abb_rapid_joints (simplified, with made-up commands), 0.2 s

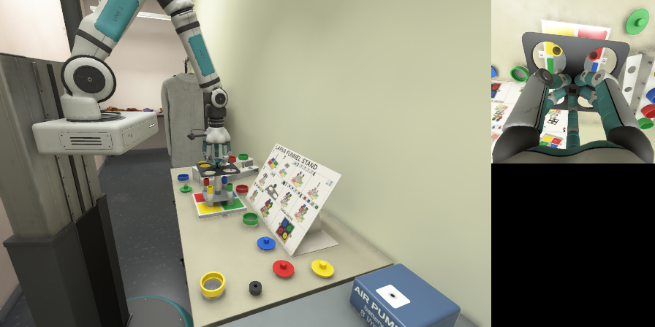R joints -28 24 133 0 23 -30, 391 178 180, 0 0 -100, 53 85 0, 20, tips 0 -18 145, 17 -6 144, 10 15 144, -11 15 145, -18 -6 144. Torso joints 865. Base. Camera 442 -684 473, 7 94 -32, 100 -7 2
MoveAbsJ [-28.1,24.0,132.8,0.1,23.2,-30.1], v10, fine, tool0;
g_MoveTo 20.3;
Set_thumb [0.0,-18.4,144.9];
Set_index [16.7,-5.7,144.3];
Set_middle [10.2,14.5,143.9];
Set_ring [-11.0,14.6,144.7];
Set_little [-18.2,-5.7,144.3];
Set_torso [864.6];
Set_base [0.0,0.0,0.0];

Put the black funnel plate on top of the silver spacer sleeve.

MoveAbsJ [-28.2,24.8,132.8,0.1,22.4,-30.1], v30, fine, tool0;
g_MoveTo 5.8;
Set_thumb [0.0,-6.7,138.9];
Set_index [1.7,-2.6,135.3];
Set_middle [1.6,2.8,136.0];
Set_ring [-1.8,-0.1,134.7];
Set_little [-3.3,-0.8,135.4];
Set_base [0.0,-0.1,0.0];
